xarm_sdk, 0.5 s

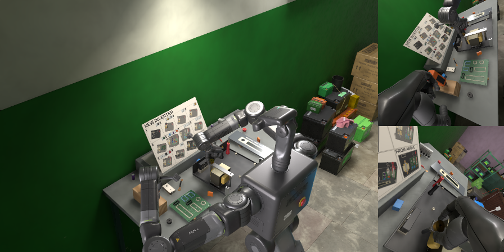R 484 -156 117, 0 0 -100, 4 -100 0, 14, tips 13 26 124, 15 65 126, 6 45 63, -10 43 56, -22 42 51. L 375 298 273, 0 0 -100, -70 71 0, 20, tips 17 -22 107, 17 -72 108, 6 -43 74, -10 -40 66, -21 -39 59. Base. Camera -497 940 1375, 59 -56 -57, -69 -72 -1
right.set_servo_cartesian([483.6, -155.7, 116.8, -179.7, 0.1, 2.3])
right.set_gripper_position(125)
right.move_thumb(13.1, 25.7, 124.3)
right.move_index(15.3, 65.0, 125.8)
right.move_middle(6.3, 44.7, 62.6)
right.move_ring(-10.1, 42.6, 55.9)
right.move_little(-21.8, 41.7, 50.6)
left.set_servo_cartesian([375.3, 297.6, 272.9, 180.0, 0.1, -135.2])
left.set_gripper_position(179)
left.move_thumb(16.7, -22.2, 106.7)
left.move_index(16.7, -71.6, 107.7)
left.move_middle(6.4, -43.3, 73.9)
left.move_ring(-9.8, -40.3, 66.0)
left.move_little(-21.2, -39.1, 59.5)
base.move(0.0, 0.0, 0.0)

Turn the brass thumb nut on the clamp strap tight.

right.set_servo_cartesian([482.9, -156.1, 117.3, -179.9, 0.0, 60.1])
right.set_gripper_position(165)
right.move_thumb(14.5, 23.3, 124.3)
right.move_index(15.2, 69.4, 125.8)
right.move_middle(6.3, 43.2, 68.2)
right.move_ring(-10.1, 42.1, 59.4)
right.move_little(-21.8, 40.7, 53.6)
left.set_servo_cartesian([374.8, 297.5, 273.2, 180.0, 0.2, -135.2])
left.set_gripper_position(185)
left.move_thumb(16.9, -21.9, 106.9)
left.move_index(16.4, -71.6, 107.6)
left.move_middle(6.4, -43.9, 73.7)
left.move_ring(-9.9, -40.1, 65.4)
left.move_little(-21.0, -39.0, 59.5)
base.move(0.1, 0.0, 0.0)
